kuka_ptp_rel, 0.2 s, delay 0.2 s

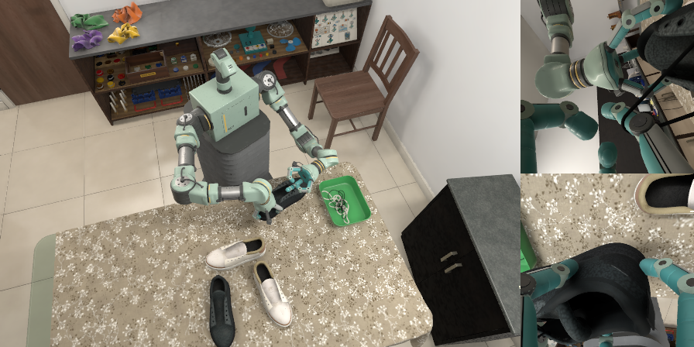R joints 105 38 -100 94 -99 96 -9, 518 -161 245, -4 20 -98, -83 -55 -7, 87, tips 0 -45 146, 42 25 146, -54 29 146. L joints 48 7 -19 90 122 -82 -9, 547 -69 357, 2 -100 3, -22 -3 -98, 10, tips 0 1 147, 16 -10 109, -17 -9 108. Torso joints 337. Base. Camera 994 -568 1564, -41 32 -85, 64 77 -1

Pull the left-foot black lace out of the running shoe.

R: GRIP(72.3)
L: PTP_REL {A1 0.97, A2 0.05, A3 -0.14, A4 -0.69, A5 0.24, A6 0.01, A7 0.56}
L: GRIP(10.7)
